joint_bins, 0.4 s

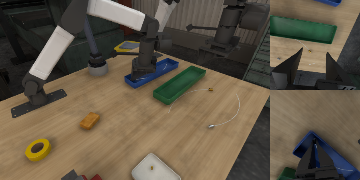R joints 65 45 68 72 81 11, 193 74 838, -17 0 -99, -80 59 14, 9. L joints 0 26 75 80 88 1, 399 292 931, -1 -3 -100, -2 100 -3, 75. Camera 667 -289 1216, -63 50 -60, 64 77 -3

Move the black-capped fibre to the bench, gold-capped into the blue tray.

127 126 113 146 127 126 18 128 128 128 128 128 128 255
